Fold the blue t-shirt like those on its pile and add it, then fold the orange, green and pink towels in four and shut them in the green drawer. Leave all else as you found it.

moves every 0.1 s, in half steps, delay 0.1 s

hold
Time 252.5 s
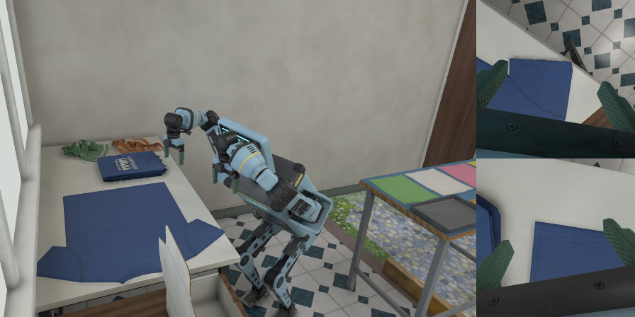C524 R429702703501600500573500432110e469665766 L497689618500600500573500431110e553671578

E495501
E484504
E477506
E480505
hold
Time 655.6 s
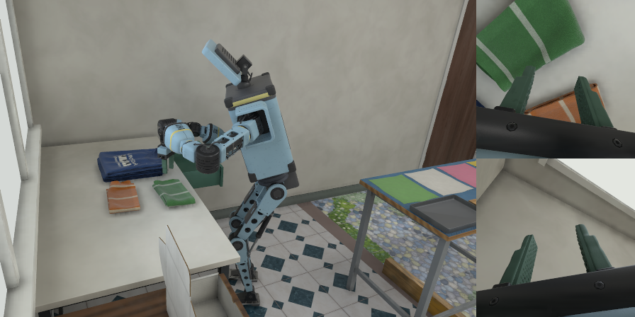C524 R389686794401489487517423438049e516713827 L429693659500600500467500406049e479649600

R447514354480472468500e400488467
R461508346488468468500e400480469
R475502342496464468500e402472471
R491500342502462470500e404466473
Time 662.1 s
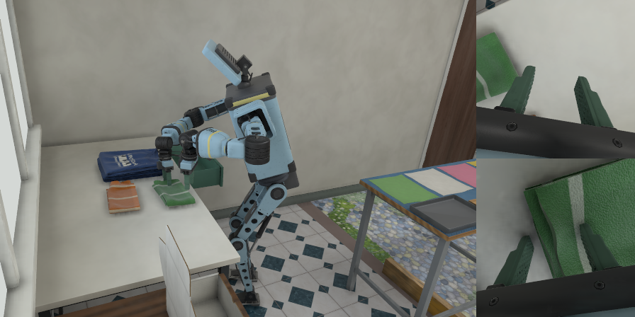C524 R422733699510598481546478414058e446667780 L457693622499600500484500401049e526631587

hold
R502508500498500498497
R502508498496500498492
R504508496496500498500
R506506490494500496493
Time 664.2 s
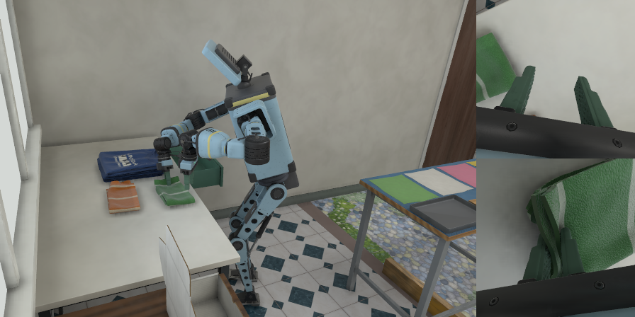C524 R424733694520590462543457420013e448672783 L457693622499600500484500401049e526631587

hold
R500508502502500500494
R500508502502500500494
R500508502502500500494
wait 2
R502500500504500502500
R502492498506500502500
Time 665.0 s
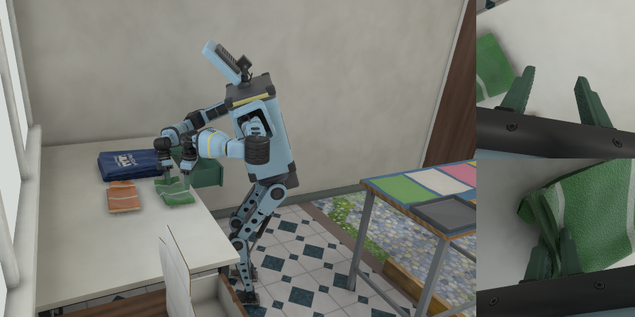C524 R424733694520590462543457420012e448672784 L457693622499600500484500401049e526631587

R504480494508498504500e490474488
R504472492510500506500
R504464490512500506500
R504462490512500504500
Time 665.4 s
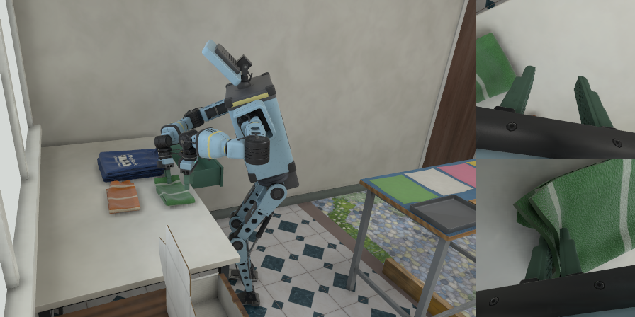C524 R425729693517593467544463418010e446668782 L457693622499600500484500401049e526631587

R504460490510500504500 L500500500
R504462490510500506500
R502470494508500504500
R502478496506500504500
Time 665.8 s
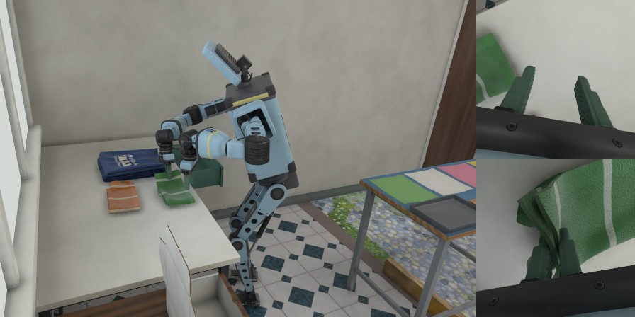C524 R426721691514596475545471416010e445662778 L457693622499600500484500401049e526631587

R502490498
hold
hold
hold
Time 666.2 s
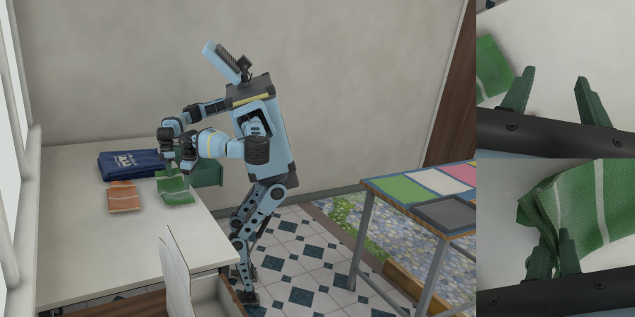C524 R426718691512597477546474415010e444660777 L457693622499600500484500401049e526631587

R500500500502500500500
hold
hold
hold
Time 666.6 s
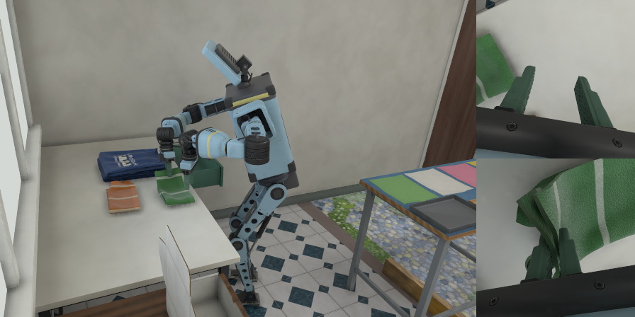C524 R426718691512597477546474415010e445660776 L457693622499600500484500401049e526631587

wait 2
R504488498502500500500
R508472494504500502500
R512454488508498504500
R516442488510498504500
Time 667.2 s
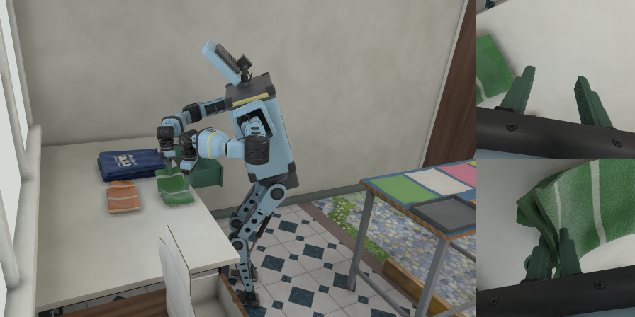C524 R427715690511597478546476414010e444658776 L457693622499600500484500401049e526631587

R518434488512500506500
R516434492512500506500e496450480
R512434494512498504500e500450480
R510434500512500504500e500452482
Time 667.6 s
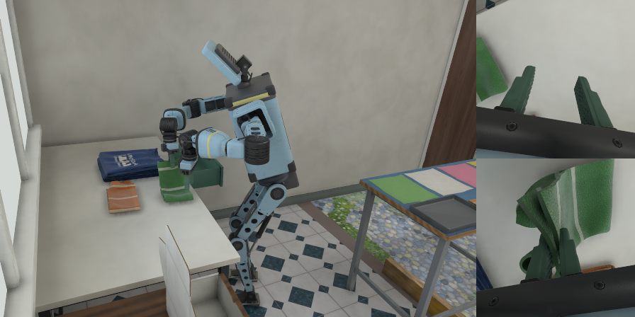C524 R430702688508599486547484413010e444649771 L457693622499600500484500401049e526631587

R508432504510502506500
R510434510510502504500
R514434518508502504500
R518438522508502504500
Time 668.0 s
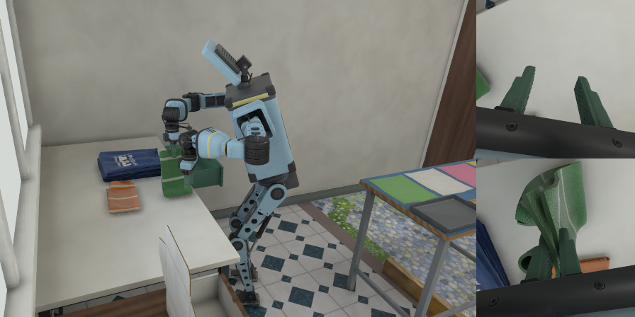C524 R432687689504600493547492412010e443640769 L457693622499600500484500401049e526632587

R520440526508502504500
R522444528508502502500
R520456524508502502500e500466514
R514468518506502502500e500464510
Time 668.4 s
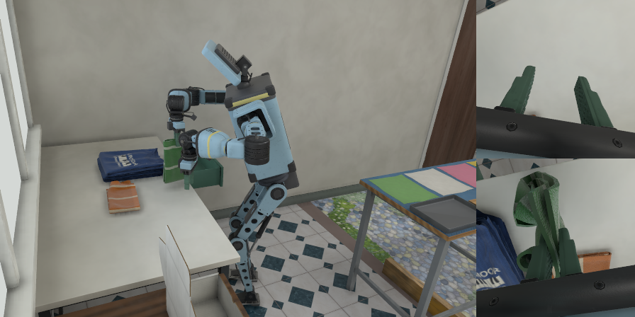C524 R436675694501600498546498411010e442632772 L457693622499600500484500401049e526632587

R508482508e502474506
hold
R500498500
hold
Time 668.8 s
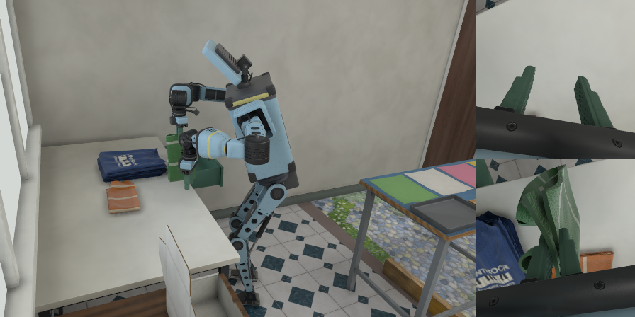C524 R438670697500600500545500411010e443627773 L457693622499600500484500401049e526631587

hold
hold
hold
hold
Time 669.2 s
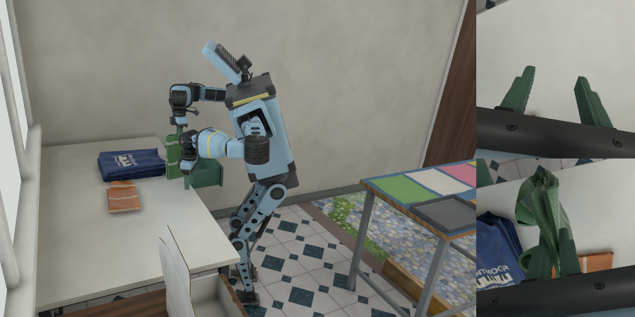C524 R438670697501600500545500411010e443627773 L457693622499600500484500401049e526631587

hold
hold
hold
hold
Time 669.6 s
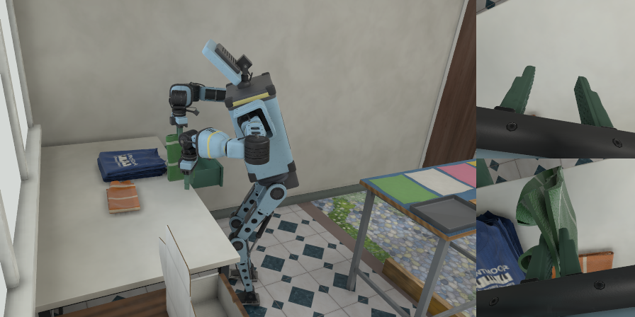C524 R438670697501600500545500411010e443627773 L457693622499600500484500401049e526631587

hold
hold
hold
hold
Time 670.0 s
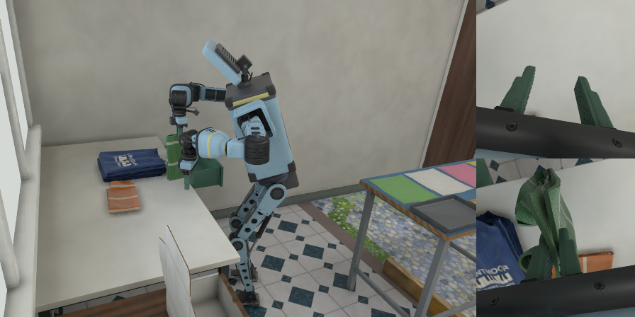C524 R438670697501600500545500411010e443627773 L457693622499600500484500401049e526631587

hold
hold
hold
hold
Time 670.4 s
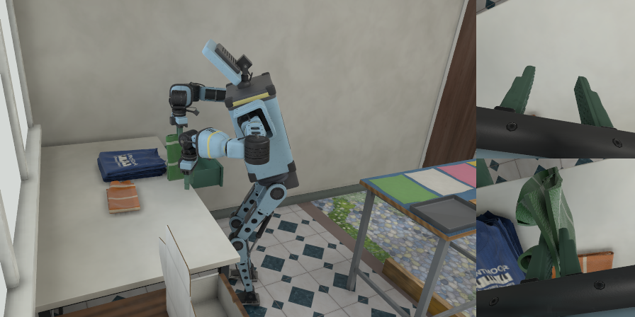C524 R438670697501600500545500411010e443627773 L457693622499600500484500401049e526631587

hold
hold
hold
hold
